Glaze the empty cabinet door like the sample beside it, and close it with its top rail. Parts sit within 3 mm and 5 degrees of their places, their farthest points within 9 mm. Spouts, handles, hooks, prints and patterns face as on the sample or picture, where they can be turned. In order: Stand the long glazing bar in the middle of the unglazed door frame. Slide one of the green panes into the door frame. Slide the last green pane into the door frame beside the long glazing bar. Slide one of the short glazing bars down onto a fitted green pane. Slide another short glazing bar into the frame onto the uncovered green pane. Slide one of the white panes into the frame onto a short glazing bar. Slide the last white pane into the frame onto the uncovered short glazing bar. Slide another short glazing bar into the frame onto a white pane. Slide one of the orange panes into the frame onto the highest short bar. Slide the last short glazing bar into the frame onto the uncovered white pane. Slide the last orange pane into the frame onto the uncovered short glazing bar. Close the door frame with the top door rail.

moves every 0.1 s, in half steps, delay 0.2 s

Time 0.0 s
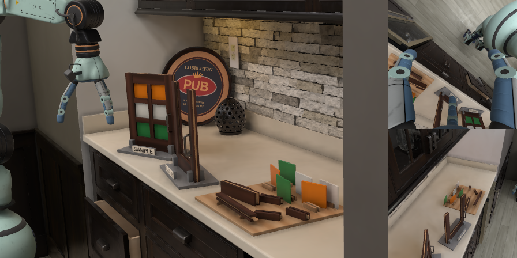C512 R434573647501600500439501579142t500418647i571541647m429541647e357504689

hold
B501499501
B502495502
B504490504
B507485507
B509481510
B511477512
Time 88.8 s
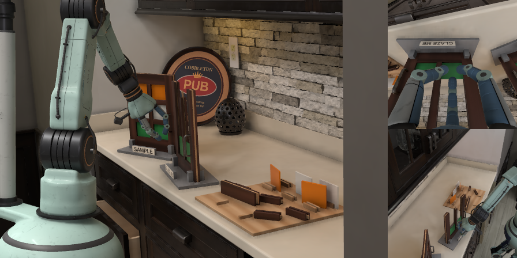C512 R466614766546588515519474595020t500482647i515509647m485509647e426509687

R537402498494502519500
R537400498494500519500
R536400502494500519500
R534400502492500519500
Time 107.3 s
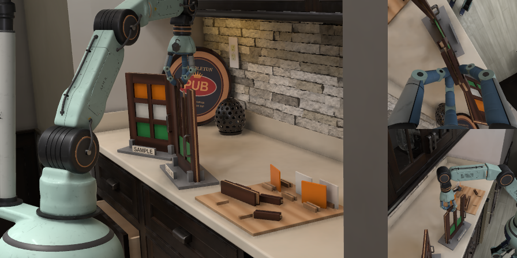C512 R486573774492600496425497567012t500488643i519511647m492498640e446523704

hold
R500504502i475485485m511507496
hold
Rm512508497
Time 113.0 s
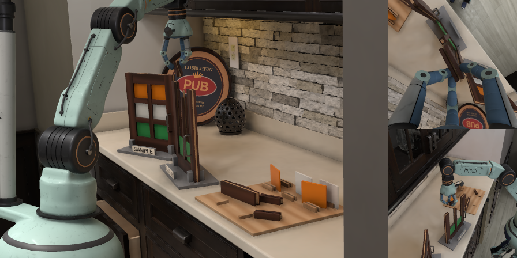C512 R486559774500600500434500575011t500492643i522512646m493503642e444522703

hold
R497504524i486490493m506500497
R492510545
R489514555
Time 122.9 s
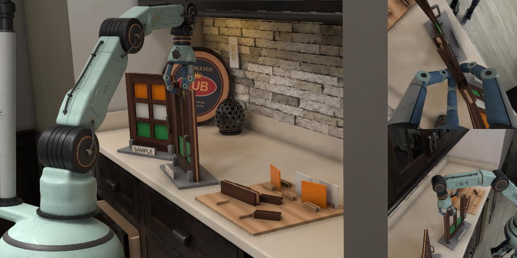C512 R486581777493598484425506566010t500493643i522512646m494503642e447530712

R499512504
hold
R498504501
hold
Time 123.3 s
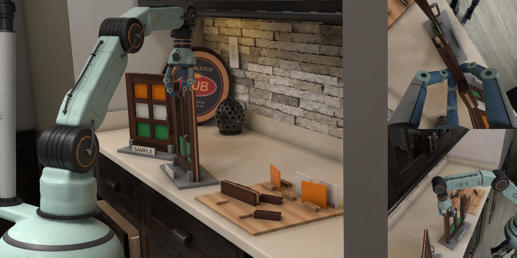C512 R486583777493598484425506566010t500493643i522512646m494503642e447530712

hold
hold
hold
R498510500
R499516498
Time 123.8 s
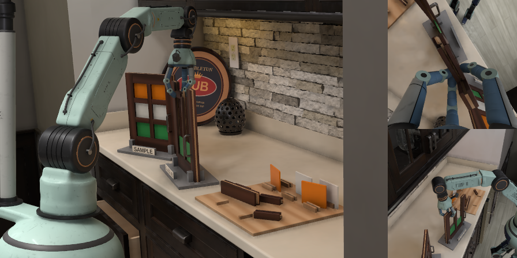C512 R486584777493598484425506566010t500493643i522512646m494503642e447530711

hold
Rt500507496
hold
R500504500
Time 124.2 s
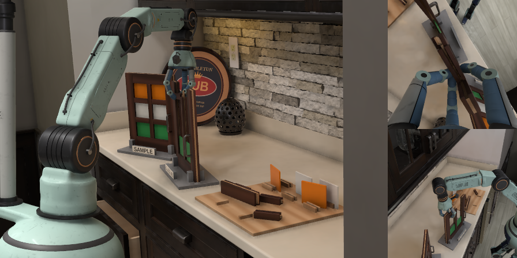C512 R486585776493598484425506566010t500493643i522513646m493503642e447529711

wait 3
Rt500504498i487495495m506500497
Rt500501500i499500500m501500500
Rt500498500i502501500m498501500
Rt500496500i503502500m497502500
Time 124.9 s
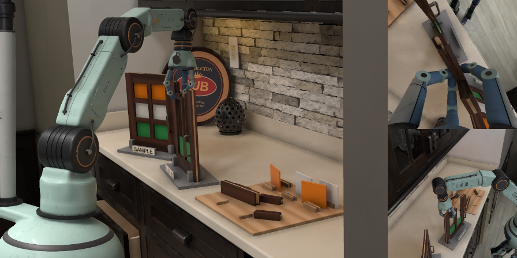C512 R486585776493598484425506566010t500493643i522513646m493503642e447529711

Rt500485501i507504500m489507502
R498500500t500481503i508504500m485510504
Ri503502500
Rt500493502i498499500
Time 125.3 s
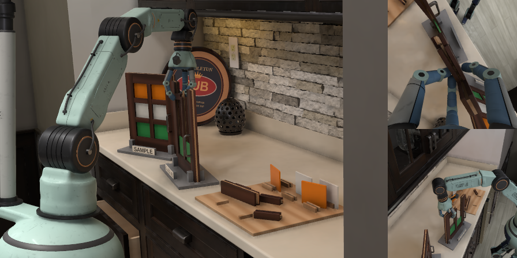C512 R486586776493598484425506566021t500487643i526515647m489505642e447529711

Ri494496500
Ri495497500m498501501
R500490500
R500474500
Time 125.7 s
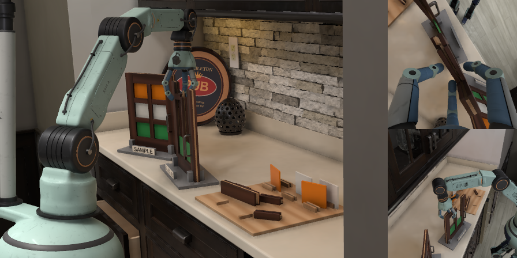C512 R486586776493598484425506566041t500472646i528516647m477513646e447529711

R500464500502504499500t500510500i491495500m504498500
R500466500503508497500i491495500
R501474496506514493500t500505500i495497500m504498500
R499488494511522490500t500503500i496498500m504498500
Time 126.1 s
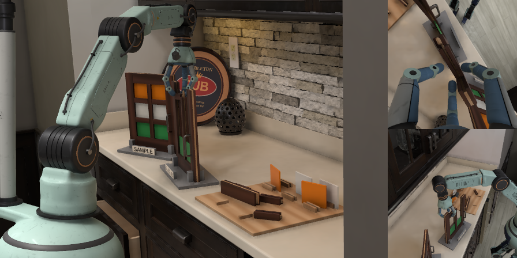C512 R486581776494599485426506567037t500474647i523513647m477513647e447529711

R497496493513526487500t500501500m504498500
R497498493514528485500t500501500i499499500m501499500
R497498493516530485500t500504499i494497498m505497498
R499500494516530485500t500501500i499500500m502499500
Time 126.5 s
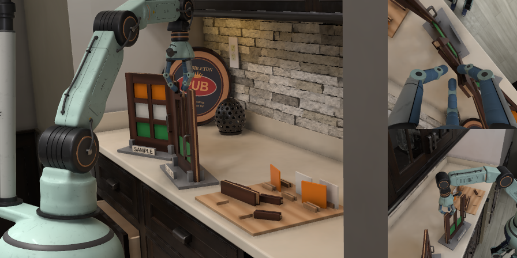C512 R486578775499600492437505578023t500481647i516510647m482511647e444523705

R499500494514530485500
R497498493514530485500m500500501
R497498493514528485500t500499500
R497498493514528485500i501500500
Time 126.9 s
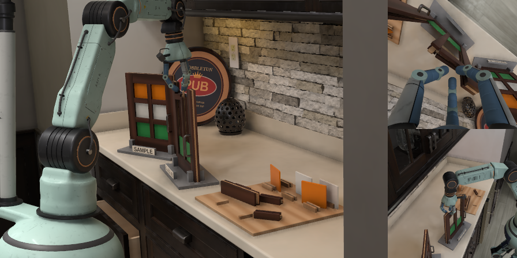C512 R486578774510599502457502590018t500483646i514509646m484509646e439516697

R497500493516530485500
R499500496516530485500
R499498496514528485500
R497498495514528485500
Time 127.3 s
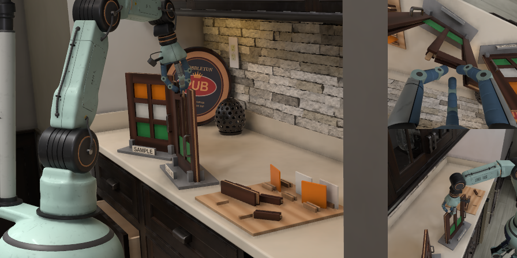C512 R486577773522597510478495597020t500482646i515509647m484509647e434512689

R497500493514530485500
R497500493514530485500
R499500496514530485500
R499498496516530485500
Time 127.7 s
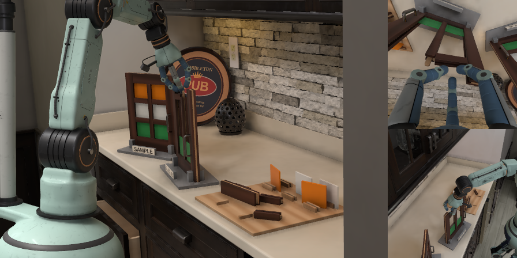C512 R486577772536592514498486599020t500482646i515509647m484509647e430509684

R499500496511522490500
R499500498505510495500
hold
Ri500501500
